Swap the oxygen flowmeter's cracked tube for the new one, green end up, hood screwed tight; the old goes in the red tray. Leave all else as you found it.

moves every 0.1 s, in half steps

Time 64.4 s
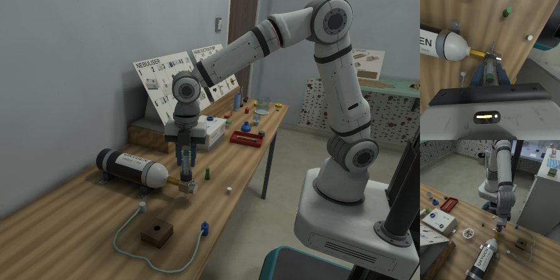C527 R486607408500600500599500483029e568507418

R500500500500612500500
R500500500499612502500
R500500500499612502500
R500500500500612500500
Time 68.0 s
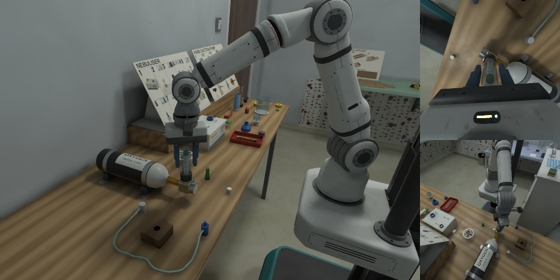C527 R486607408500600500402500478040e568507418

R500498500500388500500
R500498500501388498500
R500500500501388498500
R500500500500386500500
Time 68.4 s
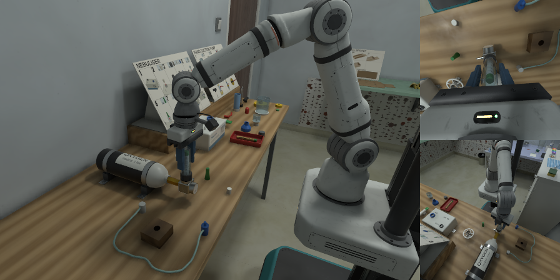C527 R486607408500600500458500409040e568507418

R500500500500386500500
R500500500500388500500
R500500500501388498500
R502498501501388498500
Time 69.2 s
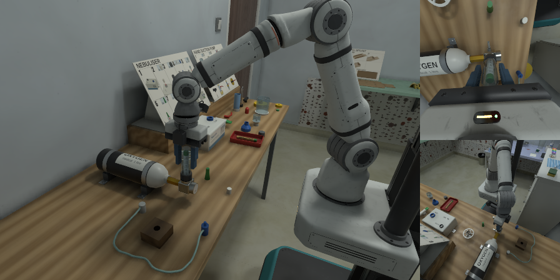C527 R486607408500600500594500465040e568507418

R500500500501388498500
R500500500500412500500
R500498500500456500500
R502498501500488500500
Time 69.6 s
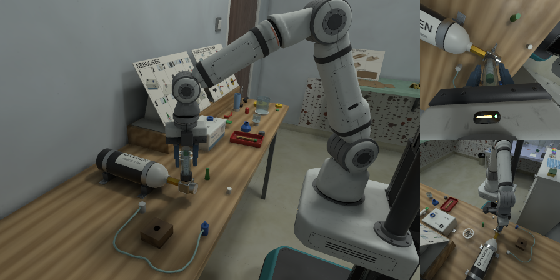C527 R486607408500600500599500515040e568507418

R500500500
R500500500500500500460
hold
hold
hold
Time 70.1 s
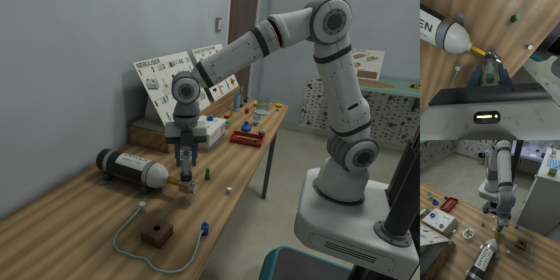C527 R486607408501600500599499515030e568507418

hold
hold
R500500500499526502500
R500500500499568502500
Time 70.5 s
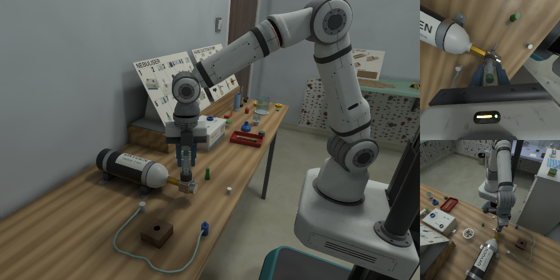C527 R486607408500600500600500509028e568507418

R500500500500600500500
R500500500499612502500
R500500500499612502500
R500500500499612502500
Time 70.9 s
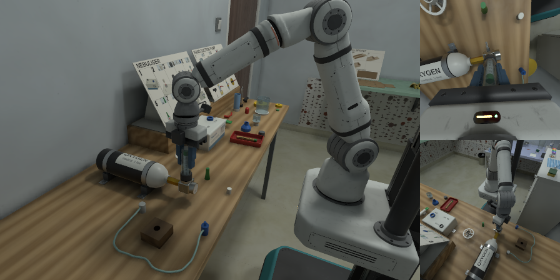C527 R486607408501600500578499437028e568507418

R500500500501614502500
R500500500501614502500
R500500500501612502500
R500500500501612502500
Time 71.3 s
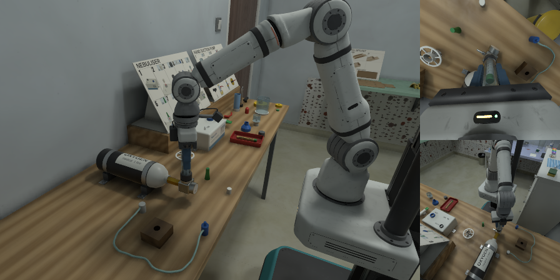C527 R486607408501600499507499400028e568507418

R500500500501612502500
R500500500502612501500
R500500500502612501500
R500500500502614501500
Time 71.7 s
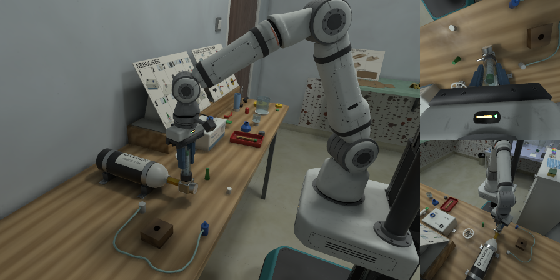C527 R486607408500600499432500426028e568507418

R500500500502614501500
R500500500502612501500
R500500500502612501500
R500500500502614501500
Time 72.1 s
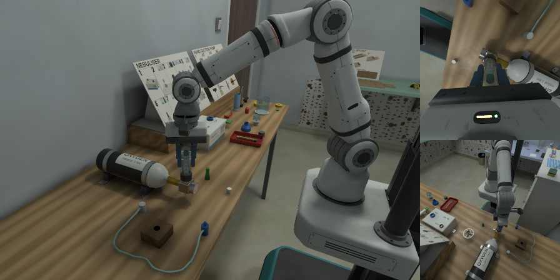C527 R486607408500600499400500500028e568507418

R500500500502614501500
R500500500502612501500
R500500500502612501500
R500500500502614501500
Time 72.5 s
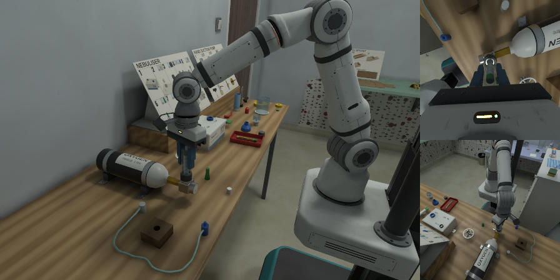C527 R486607408500600499432500573028e568507418

R500500500502588499500
R500500500502544499500
hold
hold
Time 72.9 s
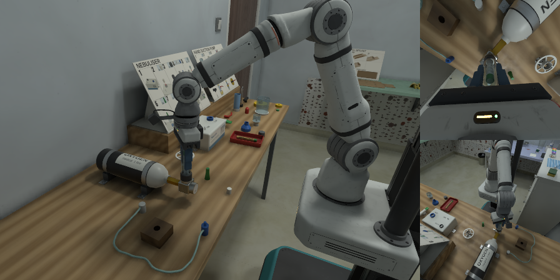C527 R486607408500600499466500594028e568507418

R500500500502500499512
hold
hold
hold
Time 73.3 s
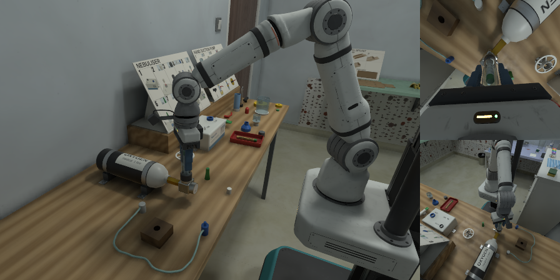C527 R486608408500600500466500594040e568507418

R500500500500500500500
hold
R500500500500492500500
R500500500500454500500
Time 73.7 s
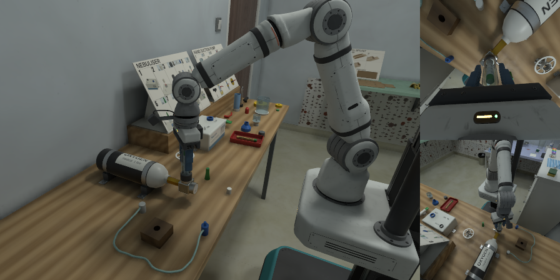C527 R486608408500600500464500593040e568507418

R500500500500414500500
R502498501500392500500
R502498501501388498500
R500500500501388498500
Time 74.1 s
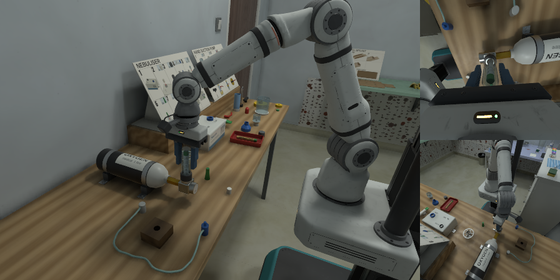C527 R486607408500600500412500548040e568507418

R500500500500388500500
R500500500500386500500
R500498500500386500500
R500500500501388498500
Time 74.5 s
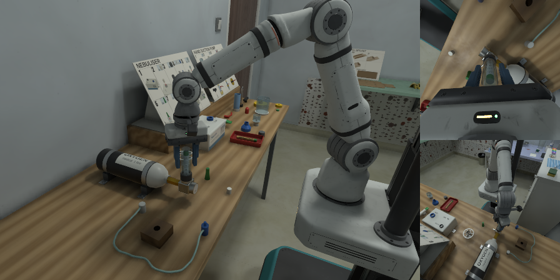C527 R486607408500600500409500458040e568507418

R500500500501388498500
R500500500500388500500
R500500500500388500500
R501500502501388498500
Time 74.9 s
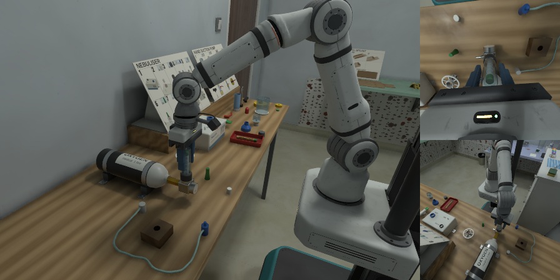C527 R486608408500600500458500409040e568507418

R500500500501386498500
R500500500500386500500
R500498500500388500500
R500498500501388498500
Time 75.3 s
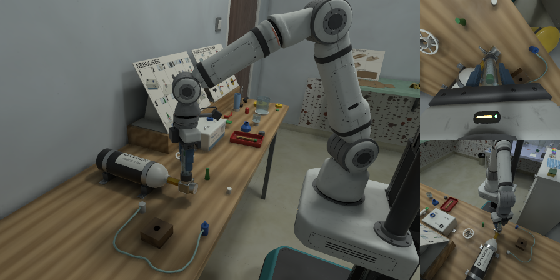C527 R486607408500600500547500412040e568507418

R500500500501388498500
R500500500500388500500
R500500500500388500500
R500500500500386500500
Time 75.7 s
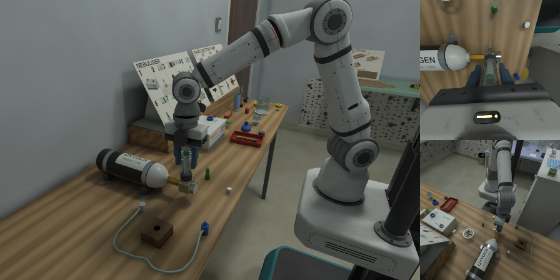C527 R486608408500600500597500475040e568507418

R500500500500394500500
R502498501500434500500
R502498501500474500500
R500500500
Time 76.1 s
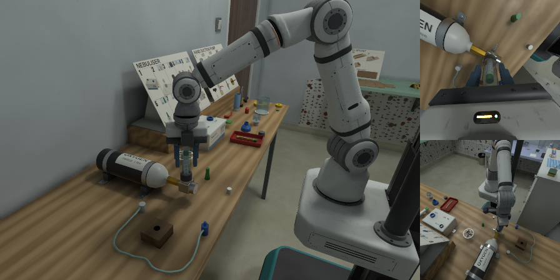C527 R486607408500600500599500515040e568507418

R500500500500500500460
hold
hold
hold
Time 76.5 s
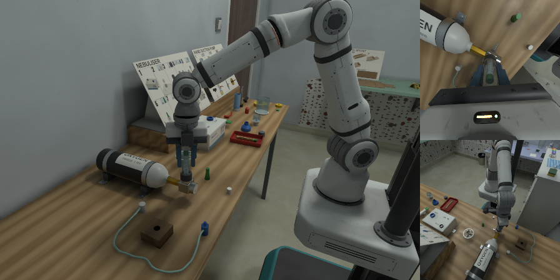C527 R486607408500600500599500515029e568507418

R500500500500508500500
R500500500500546500500
R500500500500588500500
R500500500500610500500
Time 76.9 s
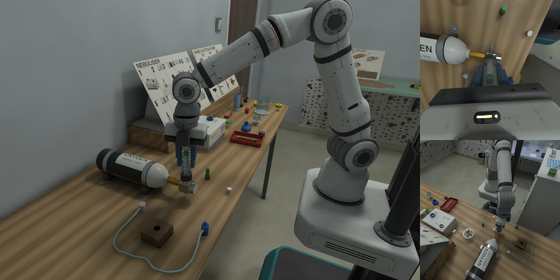C527 R486608408500600500596500473029e568507418

R500500500500614500500
R500500500500616500500
R500500500499616502500
R500500500499614502500
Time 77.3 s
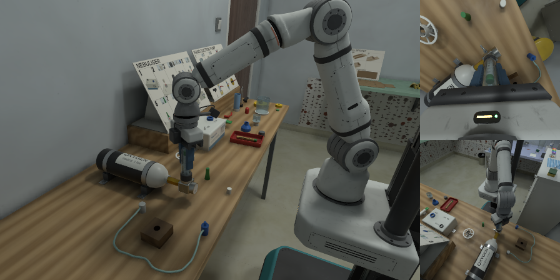C527 R486608408500600500544500410029e568507418

R500500500500614500500
R500500500501614502500
R500500500501616502500
R500500500501616502500
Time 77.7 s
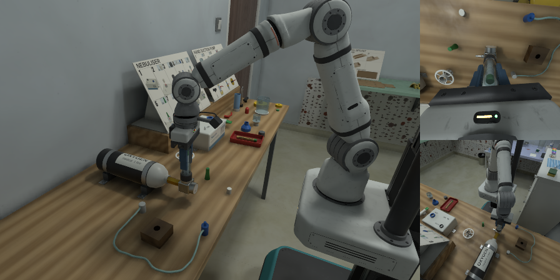C527 R486608408501600500463500407029e568507418

R500500500501614502500
R500500500502614501500
R500500500502614501500
R500500500502614501500
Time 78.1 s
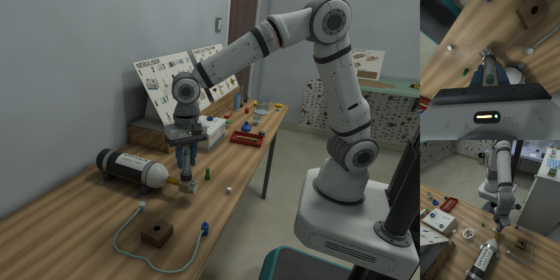C527 R486608408501600499407500464029e568507418

R500500500502614501500
R500500500502616501500
R500500500502614501500
R500500500502610501500
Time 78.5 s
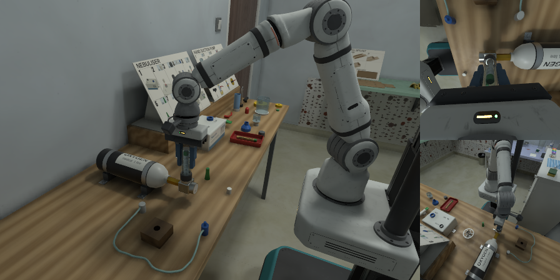C527 R486608408500600499406501535029e568507418

R500500500502608501500
R500500500502606501500
R500500500502600501500
R500500500502566501500
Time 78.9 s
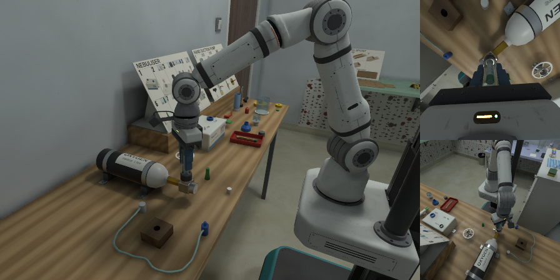C527 R485608408500600499460501592029e568507418

R502500501500526500500
hold
hold
R504500501502506501516
hold
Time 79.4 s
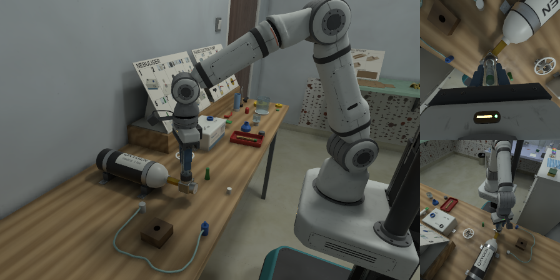C527 R485608408500600500463500593029e567507418

hold
hold
hold
hold
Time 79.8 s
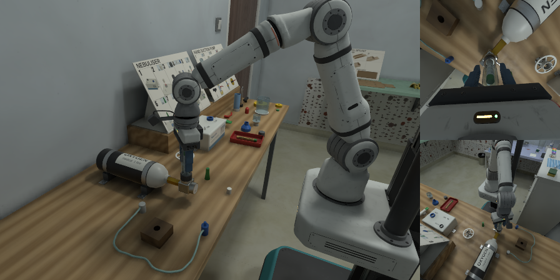C527 R486608408500600500465500594044e568507418

R500496500500500500535
R500478500
R499454502
R499426502
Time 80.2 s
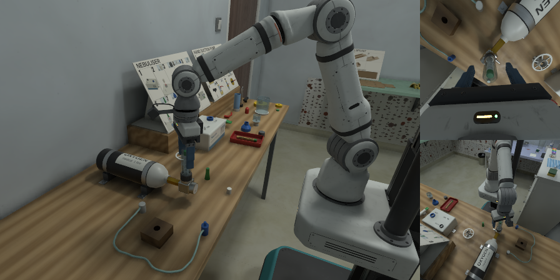C527 R486601408500600500465500594076e569506418

R502410501
R500402500
R500408500
R500428500
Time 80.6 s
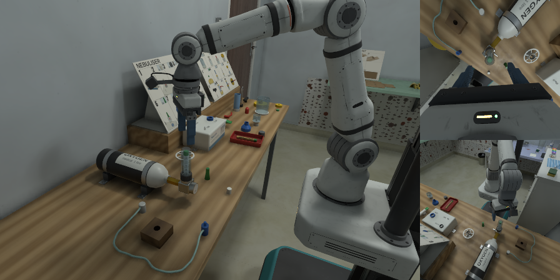C527 R486582408500600500465500594079e575503419

R502452501
R500478500
R500494500
hold
hold
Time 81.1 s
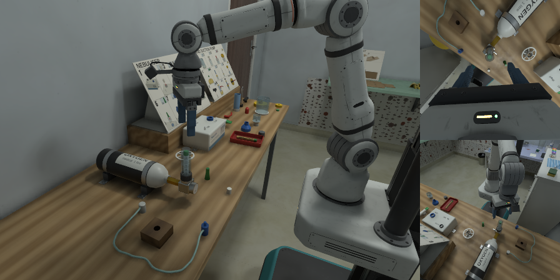C527 R486578408500600500465500594079e576503419

R500500500500502500500
hold
hold
hold
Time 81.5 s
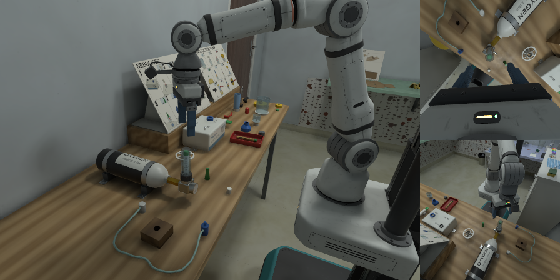C527 R486578408500600500466500594079e576503419

hold
hold
hold
hold
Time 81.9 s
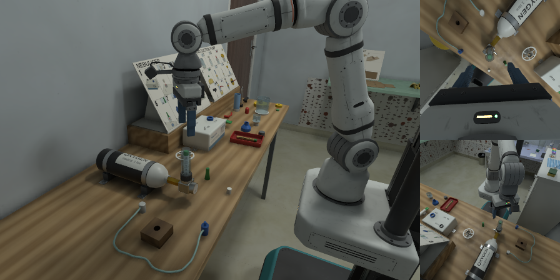C527 R486578408500600500466500594079e576503419

hold
hold
hold
hold
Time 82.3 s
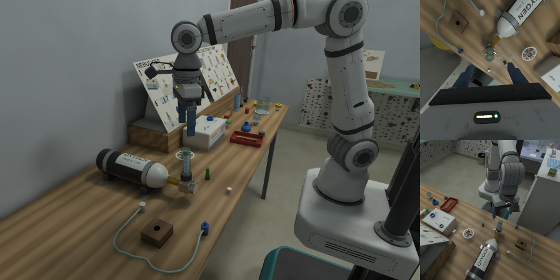C527 R486578408500600500466500594079e576503419

done
